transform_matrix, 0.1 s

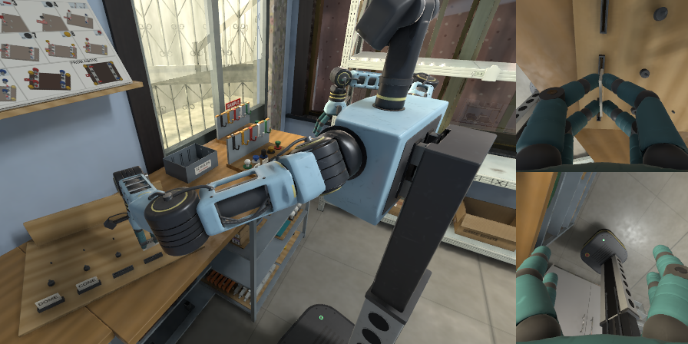R 347 -300 271, 0 0 -100, -68 -73 0, 112, tips 19 -66 131, 19 66 131, -19 66 131, -19 -66 131. L 483 469 90, 0 0 -100, 99 -11 0, 0, tips 19 6 131, 19 -8 131, -19 -8 131, -19 7 131. Base. Camera -150 615 676, 61 -60 -52, -70 -72 0
right matrix: 0.729 -0.684 -0.001 0.347 -0.684 -0.729 0.001 -0.300 -0.002 0.000 -1.000 0.271; gripper: 0.112; thumb: 0.019 -0.066 0.131; index: 0.019 0.066 0.131; middle: -0.019 0.066 0.131; ring: -0.019 -0.066 0.131
left matrix: 0.106 0.994 0.005 0.483 0.994 -0.106 -0.001 0.469 0.000 0.005 -1.000 0.090; gripper: 0.000; thumb: 0.019 0.006 0.131; index: 0.019 -0.008 0.131; middle: -0.019 -0.008 0.131; ring: -0.019 0.007 0.131
base: 0.000 0.000 0.000

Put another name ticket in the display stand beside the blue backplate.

left matrix: -0.224 0.975 0.004 0.501 0.975 0.224 0.000 0.445 0.000 0.004 -1.000 0.119; thumb: 0.019 -0.004 0.127; index: 0.019 0.006 0.125; middle: -0.019 0.004 0.125; ring: -0.019 -0.005 0.125
